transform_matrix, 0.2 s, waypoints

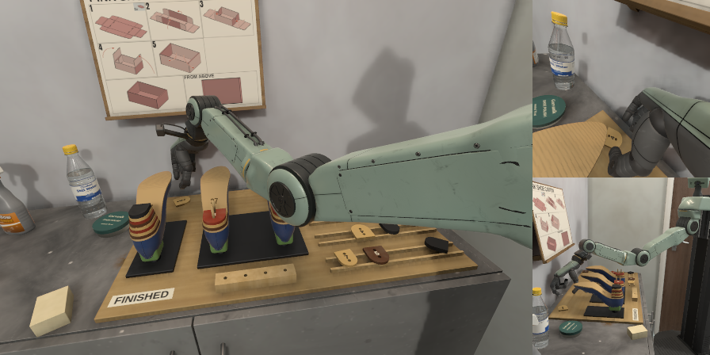R 885 200 90, -2 25 -97, 100 1 -1, 37, tips 20 17 137, 20 95 139, 8 52 89, -14 48 80. Base. Camera 144 282 423, 80 -41 -43, -47 -88 -5
matrix: -0.009 1.000 -0.017 0.885 0.967 0.013 0.255 0.200 0.255 -0.014 -0.967 0.090; gripper: 0.037; thumb: 0.020 0.017 0.137; index: 0.020 0.095 0.139; middle: 0.008 0.052 0.089; ring: -0.014 0.048 0.080
base: 0.000 0.000 0.000

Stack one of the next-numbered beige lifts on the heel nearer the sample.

matrix: -0.031 1.000 -0.003 0.899 0.965 0.031 0.261 0.206 0.261 0.005 -0.965 0.061
